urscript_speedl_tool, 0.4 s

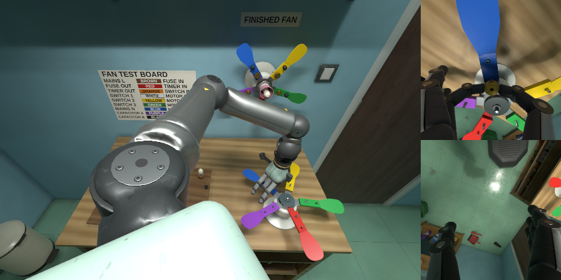R 538 332 -121, 0 100 0, -44 0 90, 126, tips 0 -75 145, 23 74 147, 0 74 147, -23 74 147. L 253 660 432, -1 100 -1, 85 2 52, 19, tips 0 21 129, 23 -82 143, 0 -16 131, -23 -83 143. Base. Head 64 42. Camera 785, 0 67 74, 100 0 0

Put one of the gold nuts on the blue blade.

speedl(in_tool([0.000, 0.000, 0.000, 0.00, 0.00, 0.00]), a=5) # right
rq_move(0) # right
set_thumb([0.000, 0.000, 0.000]) # right
set_index([0.000, 0.000, 0.000]) # right
set_middle([0.000, 0.000, 0.000]) # right
set_ring([0.000, 0.000, 0.000]) # right
speedl(in_tool([-0.001, 0.001, 0.022, 0.00, 0.00, 0.00]), a=5) # left
rq_move(246) # left
set_thumb([0.000, 0.000, 0.000]) # left
set_index([0.000, 0.000, 0.000]) # left
set_middle([0.000, 0.000, 0.000]) # left
set_ring([0.000, 0.000, 0.000]) # left
set_base([0.000, 0.000, 0.000])
set_head([0.00, 0.00])
